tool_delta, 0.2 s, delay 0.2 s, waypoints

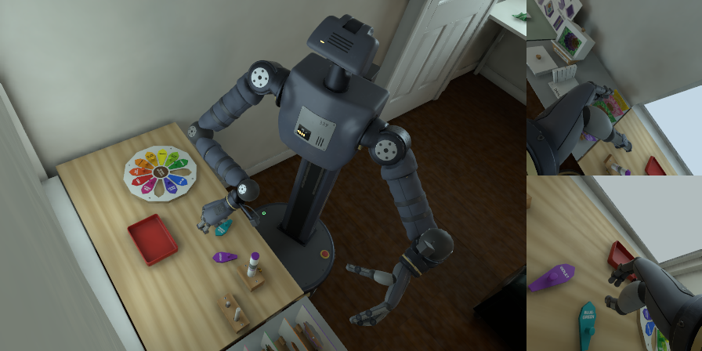R -34 1238 720, -16 98 13, -86 -8 -50, 25, tips 14 27 124, 24 67 125, 6 67 125, -10 40 66, -21 39 60. L 320 870 352, -89 45 11, -6 -35 94, 96, tips 15 12 123, 21 -106 124, 4 -106 125, -13 -107 122, -28 -104 102. Base. Camera 1317, 10 78 61, 99 -12 0

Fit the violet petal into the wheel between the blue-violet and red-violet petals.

R542490498495496482500t500500500i501500501m500499500r500500500l500500500 L500500500
